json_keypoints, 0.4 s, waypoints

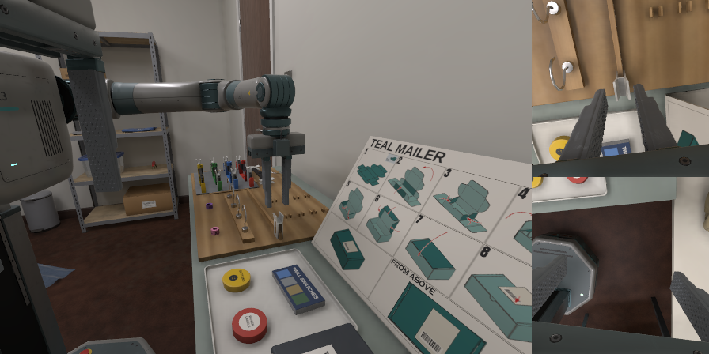R 457 -394 276, 0 0 -100, 0 -100 0, 128. L 667 -3 112, 0 0 -100, 97 24 0, 33. Base. Camera 612 -589 352, 5 96 -29, 100 -6 -3
{"right": {"points": [456.9, -394.4, 396.2, 456.6, -320.1, 276.4, 456.6, -468.1, 276.0]}, "left": {"points": [667.0, -3.6, 232.2, 692.7, 3.2, 112.2, 640.9, -9.6, 112.2]}, "base": [0.0, 0.0, 0.000]}

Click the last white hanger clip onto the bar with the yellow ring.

{"right": {"points": [457.0, -393.7, 396.3, 456.6, -319.6, 276.4, 456.7, -467.6, 276.2]}, "left": {"points": [669.3, -5.2, 187.1, 695.7, 1.1, 67.2, 643.9, -11.7, 67.0]}, "base": [0.0, -0.1, 0.000]}
